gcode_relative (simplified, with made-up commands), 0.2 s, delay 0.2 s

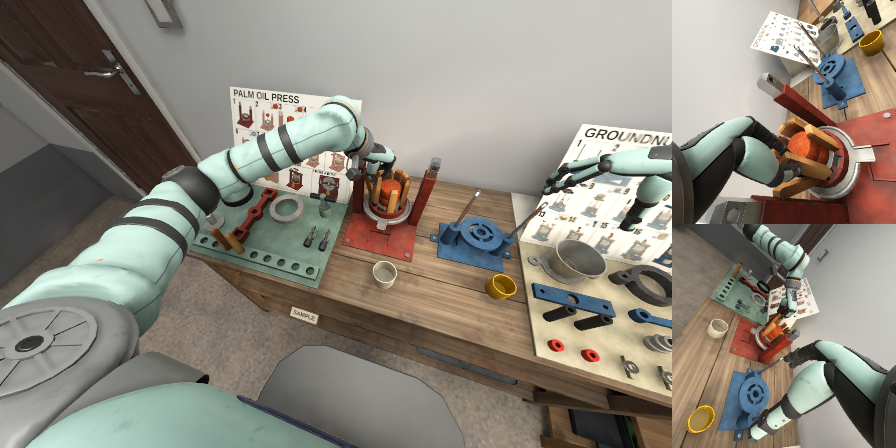R 466 -255 293, -1 0 -100, 50 87 0, 81, tips 13 -10 103, 18 89 104, 3 90 105. L 569 68 176, 10 3 -99, -63 78 -4, 2, tips 14 -28 104, 14 -48 106, 5 -38 53. Base. Head 18 46. Camera 151 24 569, 54 21 -82, 30 -95 -5

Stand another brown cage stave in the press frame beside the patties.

T2 G91 G1 X0.2 Y0.1 Z-13.4 A0.0 B0.0 C0.0 S0.0
T2 M100 (thumb) -1.3 0.2 -0.1
